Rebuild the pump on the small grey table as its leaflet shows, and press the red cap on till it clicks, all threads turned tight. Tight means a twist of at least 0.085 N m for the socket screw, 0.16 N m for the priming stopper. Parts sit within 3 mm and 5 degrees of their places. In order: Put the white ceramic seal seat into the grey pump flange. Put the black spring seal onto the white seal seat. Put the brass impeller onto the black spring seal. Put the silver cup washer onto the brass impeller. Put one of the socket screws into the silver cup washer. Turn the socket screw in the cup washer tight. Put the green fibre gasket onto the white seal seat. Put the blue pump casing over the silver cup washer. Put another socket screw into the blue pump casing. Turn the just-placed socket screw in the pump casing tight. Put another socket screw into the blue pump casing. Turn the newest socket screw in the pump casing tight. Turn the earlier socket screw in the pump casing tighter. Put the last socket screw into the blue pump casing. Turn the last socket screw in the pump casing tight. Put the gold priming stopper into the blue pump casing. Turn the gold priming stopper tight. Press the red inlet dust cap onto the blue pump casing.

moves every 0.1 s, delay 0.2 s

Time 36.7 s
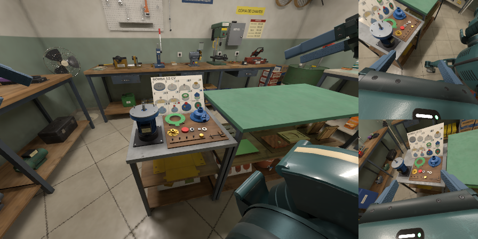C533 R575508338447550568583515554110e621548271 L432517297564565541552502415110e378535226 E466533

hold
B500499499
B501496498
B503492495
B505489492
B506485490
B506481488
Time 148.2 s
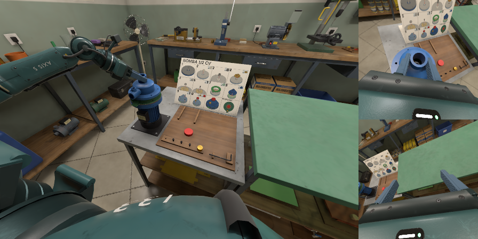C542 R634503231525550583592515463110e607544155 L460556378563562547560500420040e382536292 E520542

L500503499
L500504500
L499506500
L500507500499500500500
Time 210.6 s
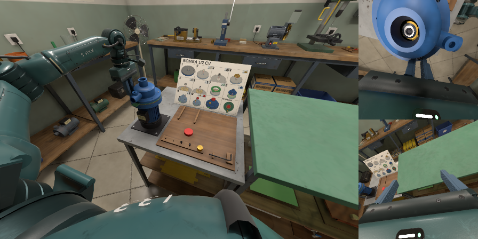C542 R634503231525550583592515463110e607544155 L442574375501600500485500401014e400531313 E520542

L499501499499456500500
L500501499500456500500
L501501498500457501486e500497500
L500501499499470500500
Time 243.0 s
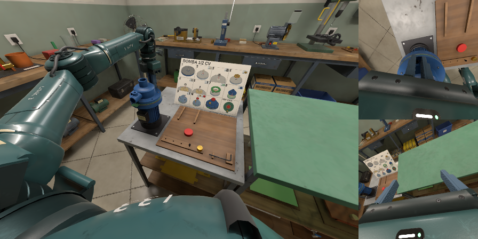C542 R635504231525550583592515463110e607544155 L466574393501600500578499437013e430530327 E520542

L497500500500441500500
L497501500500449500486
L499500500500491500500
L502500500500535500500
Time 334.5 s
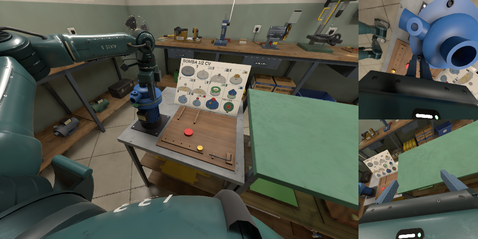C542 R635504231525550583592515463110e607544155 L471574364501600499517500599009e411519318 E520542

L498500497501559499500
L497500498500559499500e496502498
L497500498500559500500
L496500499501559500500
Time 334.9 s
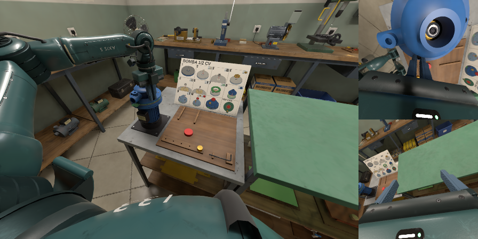C542 R634504231525550583592515463110e607544155 L470574363501600499586499551009e409521317 E520542

L497500500501555500500
L498500500501535500500
L499500500500512500500
hold
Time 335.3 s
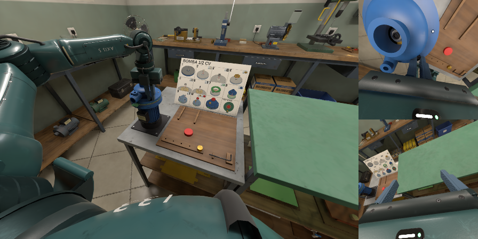C542 R634504231525550583592515463110e607544155 L469574363501600500598499480009e408522317 E520542

hold
L501500500500475500510
L503500500500450500505e503493500
L504500500499441500500
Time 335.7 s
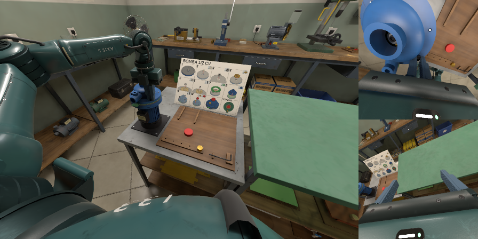C542 R634504231525550583592515463110e607544155 L469574363501600500600499492012e408522317 E520542

L504499501499441500500
L503500502499441500500
L502500503500441500500
L501500503500441501500e503494500
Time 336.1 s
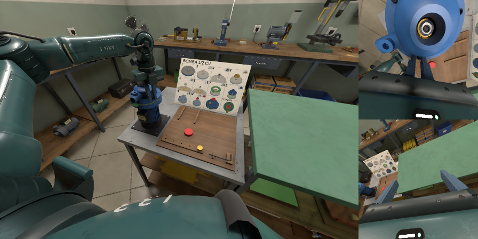C542 R634503231525550583592515463110e607544155 L471573363501600499568500573013e410520317 E520542

L501500503499450501486
L500500501500490500500
L499500498500535499500
L498500497500556500500
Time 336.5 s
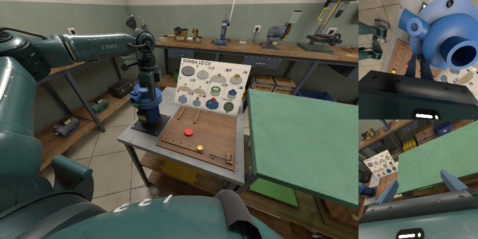C542 R635504231525550583592515463110e607544155 L471574364501600500517500599009e411519317 E520542

L498500497501559500500e497502499
L497500497501559500500
L497500498500559500500
L496500499500559500500
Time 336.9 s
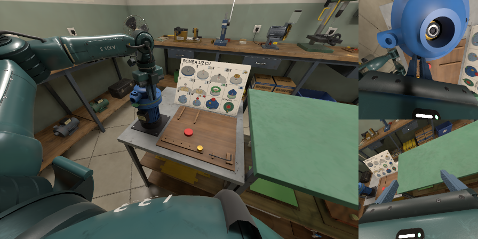C542 R635504231525550583592515463110e607544155 L470574363501600500586499551009e409521317 E520542

L497500500500551499510
L499500500500509500505e500498499
L502501500500465500500
L503500501500445500500
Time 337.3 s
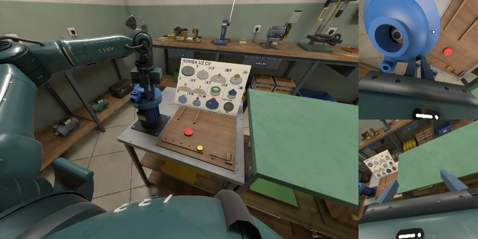C542 R634504231525550583592515463110e607544155 L469574363501600499600499496016e409522317 E520542

L503500501499441500500
L503500502499440500500
L503500503499441501500e505493501
L502500503499441501500
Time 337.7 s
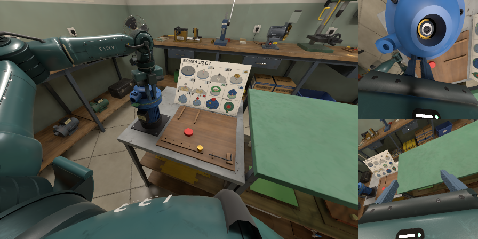C542 R634503231525550583592515463110e607544155 L470573363501600499568500573014e410521317 E520542

L501500503500449500486
L500500500500491500500
L499500498500535500500
L499500497501556500500e497502499
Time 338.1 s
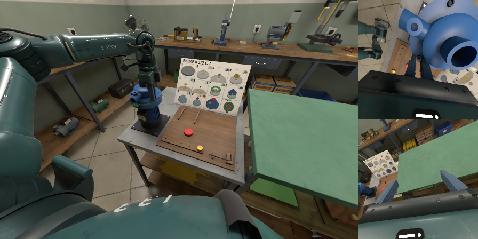C542 R635504231525550583592515463110e607544155 L471574364501600500517500599009e411519317 E520542

L498500497501559500500
L497500497500559500500
L497499498500559500500
L497499499500559499500
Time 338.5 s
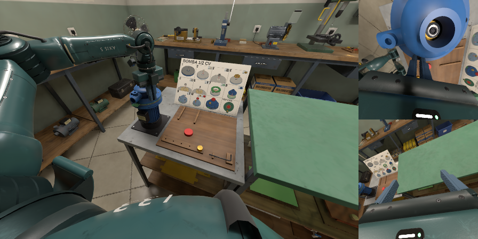C542 R635504231525550583592515463110e607544155 L470574363501600500586500551008e409521317 E520542

L497499499500550499510e497501498
L499500500501509500505
L502500500500465500500
L503500501499445500500
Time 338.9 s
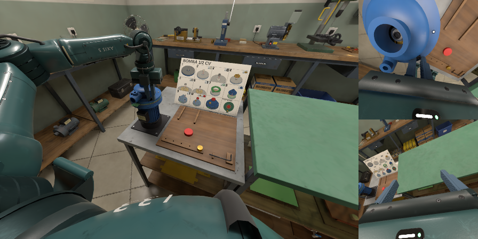C542 R634503231525550583592515463110e607544155 L469573363501600500600499495013e408521317 E520542

L503500502499440500500
L503500502500440501500e505492501
L503500502500441501500
L502500503499441500500
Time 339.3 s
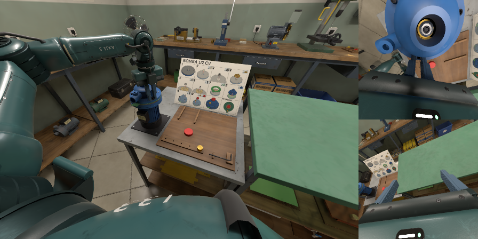C542 R635503231525550583592515463110e607544155 L470574363501600500568500573013e410520317 E520542

L501501503499449500486
L500500501500490500500
L499500498501535500500
L498500497501555500500e497502499
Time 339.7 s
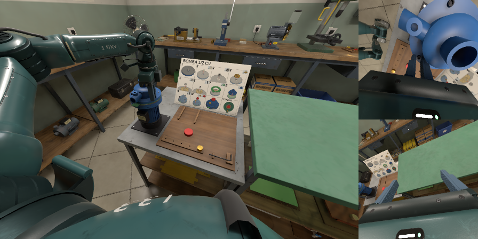C542 R634503231525550583592515463110e607544155 L471574364501600499517500599009e411519317 E520542

L498499497500559500500
L497499497500559500500
L497499498500559499500
L497499499501559499500
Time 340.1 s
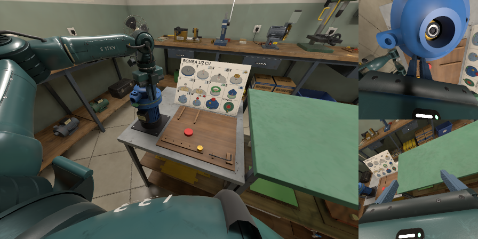C542 R634503231525550583592515463110e607544155 L470574363501600499586500551009e409521317 E520542

L497499500501551500510e498501499
L499500500500509500505
L502500500499465500500
L503500501500445500500
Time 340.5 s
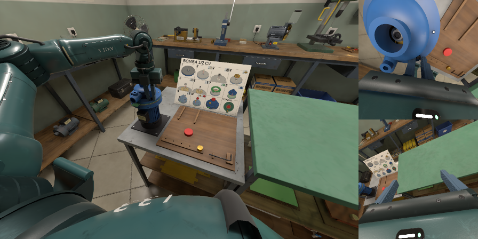C542 R634503231525550583592515463110e607544155 L469574363501600500599499489018e408522317 E520542

L504500501500441500500e503494500
L503500502499441500500e504492500
L502500503499441501500
L502500503499440501500
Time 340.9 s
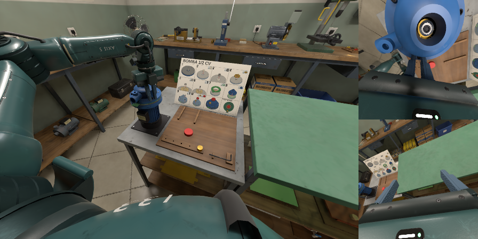C542 R634503231525550583592515463110e607544155 L471574363501600500569499573014e410520317 E520542

L501500503500450500486
L500500500500491500500
L499500498500535500500
L498500497500555500500
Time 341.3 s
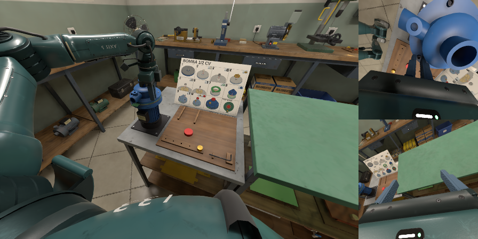C542 R635503231525550583592515463110e607544155 L471574364501600500517500599009e411519318 E520542

L498500497501559499500e495503498
L497500498501559499500
L497500498501559500500
L496500499501559500500
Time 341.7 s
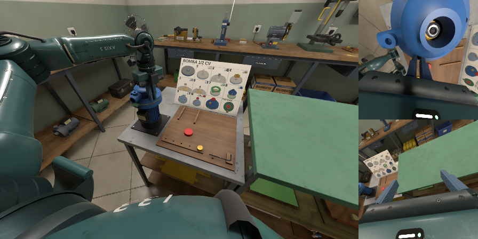C542 R635503231525550583592515463110e607544155 L470574363501600500586499551008e409521317 E520542

L497500500500551500510e498501499
L499500500500509500505
L502500500500465500500
L503500501499445500500
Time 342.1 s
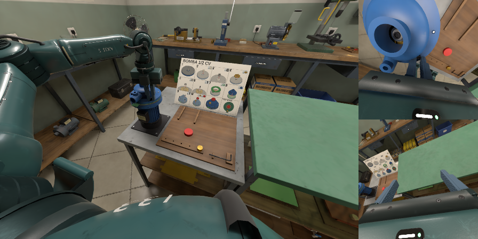C542 R634503231525550583592515463110e607544155 L469574363501600499599499490015e408522317 E520542

L504500501499440500500
L503500502500441501500e505493501
L502500503500441501500
L502500503499441500500
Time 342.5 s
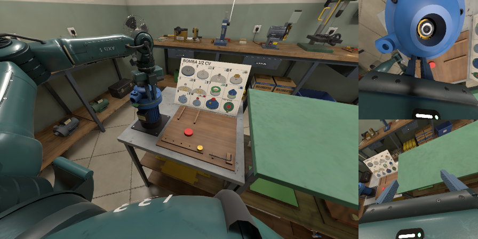C542 R634503231525550583592515463110e607544155 L471574363501600500568500573013e410520317 E520542

L501500503499449500486
L500500501500491500500
L500500498501535500500e498500499
L499500497501556500500
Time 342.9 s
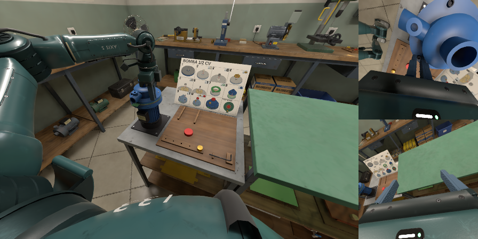C542 R634503231525550583592515463110e607544155 L471574364501600500517500599009e411520318 E520542

L498500497500559500500
L497500497500559499500
L497500498500558499500e496502498
L497500499501559500500
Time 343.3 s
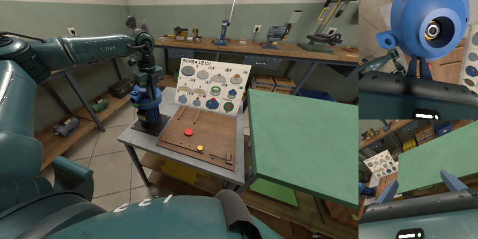C542 R634504231525550583592515463110e607544155 L470574363501600500586499551009e409521317 E520542

L497500499501555500500
L498500500500534500500
L499500499500512500500
hold
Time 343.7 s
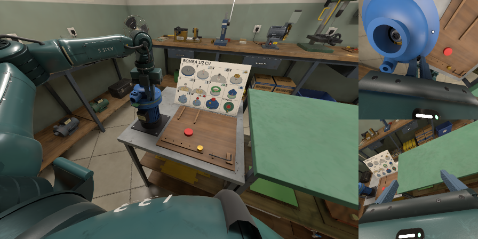C542 R634503231525550583592515463110e607544155 L469574363501600500598499480009e408522317 E520542

hold
L501500499499475500510
L503500500499450500505
L503500500499442500500e504494501
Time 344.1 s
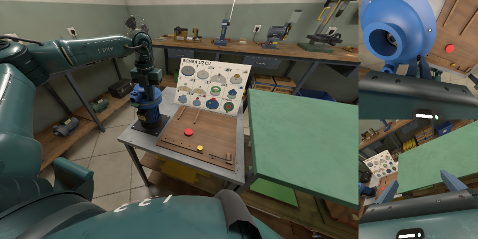C542 R634503231525550583592515463110e607544155 L469574363501600500600499493009e408522317 E520542

L503500501499441500500
L503500502499441500500
L503500503499441501500
L502500504499441501500e505494501
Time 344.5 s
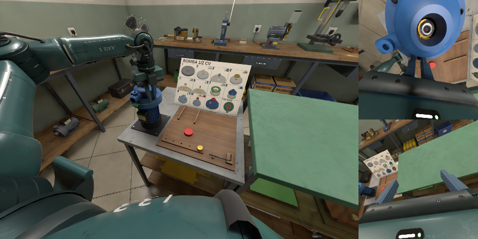C542 R635504231525550583592515463110e607544155 L470574363501600499576499565014e409521317 E520542

L501500503500449500486e503494500
L500500500500491500500
L499500498500536500500
L498500497501555500500
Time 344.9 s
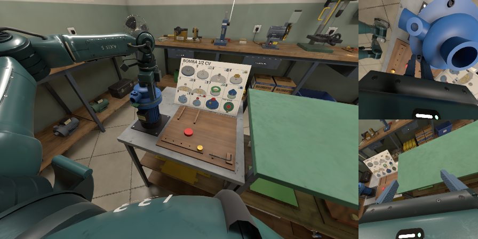C542 R634503231525550583592515463110e607544155 L471574364501600499517500599009e411519318 E520542

L498500497501559500500
L497500498500559500500e497502499
L497500498500559499500
L496500499501559499500
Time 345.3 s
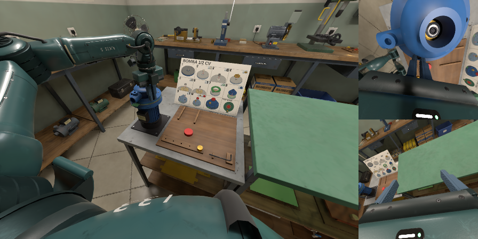C542 R635504231525550583592515463110e607544155 L470574363501600499586500551008e409521317 E520542

L497500500501551500510
L499500500500508500505
L502500500499465500500e502496500
L503500500499445500500
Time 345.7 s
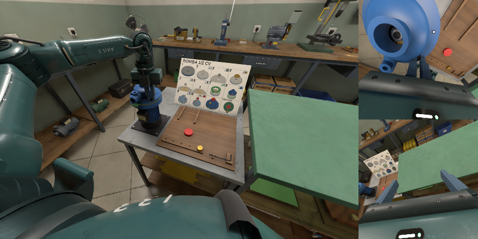C542 R634504231525550583592515463110e607544155 L469574363501600500600499495017e408523317 E520542

L504500501500441501500
L503500503500440501500e505493501
L502500503499441500500
L502500503499441500500
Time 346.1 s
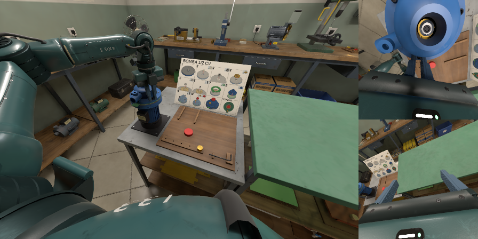C542 R634503231525550583592515463110e607544155 L471574363501600500568500573013e410520317 E520542

L501500503500449500486
L500500500500490500500
L499500498500535500500
L499500497500556500500e497503499
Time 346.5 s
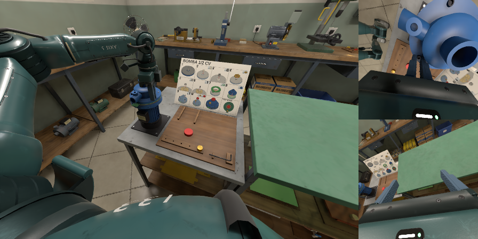C542 R634504231525550583592515463110e607544155 L471574364501600500511500599009e411519318 E520542

L498500497501559500500
L497500497501558499500
L497500498500559499500e496502498
L497500499500560500500
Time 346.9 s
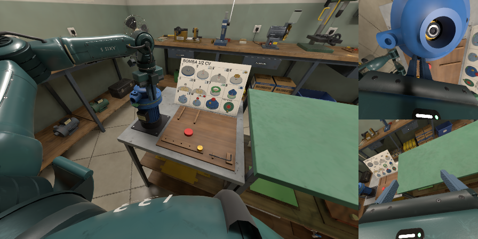C542 R634504231525550583592515463110e607544155 L470574363501600500580499561009e410521317 E520542

L497500500501552500510
L499500500500509500505
L502500500500465500500
L503500501500444500500
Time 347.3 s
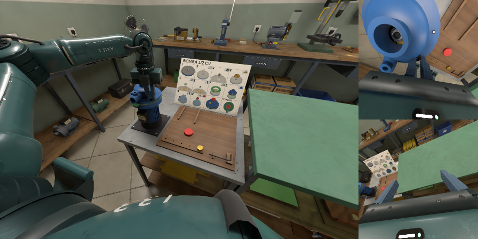C542 R634503231525550583592515463110e607544155 L469574363501600499600499495017e408522317 E520542

L503500501499440500500e504494501
L503500502499441500500
L503500503499441501500
L502500503499441501500
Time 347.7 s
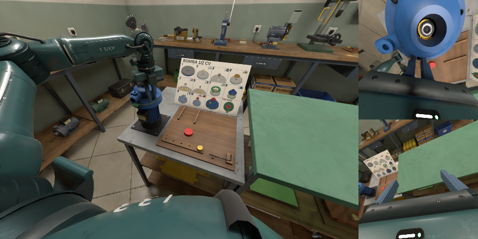C542 R635504231525550583592515463110e607544155 L471574363501600500568499573014e410520317 E520542

L501500503500449500486e503494500
L500500500500490500500
L499500498500535500500
L498500497500556500500
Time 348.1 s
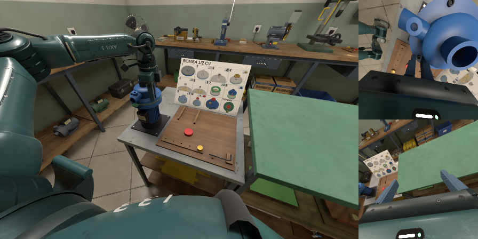C542 R634504231525550583592515463110e607544155 L471574364501600500517500599009e411519318 E520542

L498500497501559499500
L497500498501558499500
L497500498501559500500e498500499
L496500499501559500500
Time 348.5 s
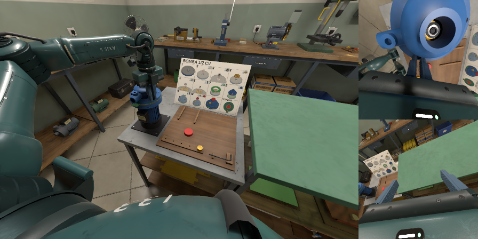C542 R635503231525550583592515463110e607544155 L470574363501600500586499551009e409522317 E520542

L497500500500551500510
L499500500500509500505
L502500500500465500500
L503500501499445500500
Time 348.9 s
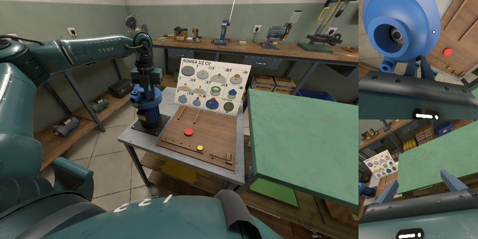C542 R634504231525550583592515463110e607544155 L469574363501600500600499496014e408522317 E520542

L504500501499441500500e504494501
L503500502500441501500e504492500
L502500502500441501500
L502500503499441500500
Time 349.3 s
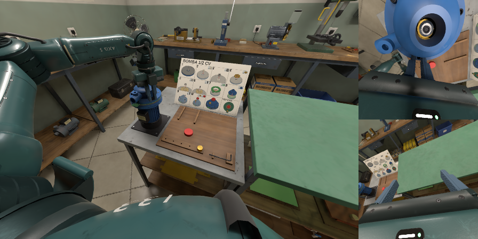C542 R634504231525550583592515463110e607544155 L471574363501600500568500573014e410520317 E520542

L501500503499448500486
L500500501500490500500
L499500498501536500500
L499500497501556500500e497502499
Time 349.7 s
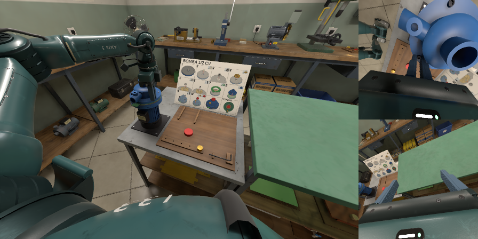C542 R634503231525550583592515463110e607544155 L471574364501600499517500599009e411519318 E520542

L498500497500558500500
L497500497500559499500
L497500498500559499500
L497500499501559500500e498501499
